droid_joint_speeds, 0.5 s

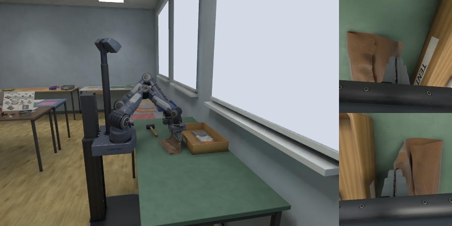R joints -54 80 -80 100 -108 -60 39, 506 -140 93, 13 3 -99, -98 -16 -13, 2. L joints -8 47 16 102 -52 45 -22, 478 66 95, 13 2 -99, 98 15 14, 2. Torso joints 595. Base. Camera 144 -1588 688, 19 95 -25, 98 -19 0

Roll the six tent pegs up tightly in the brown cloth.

[-0.06, -0.03, -0.03, 0.11, 0.04, 0.01, -0.14, 1.00, -0.07, -0.11, -0.01, 0.12, 0.00, -0.02, 0.16, 0.98, -0.001, 0.000, 0.000, 0.000]
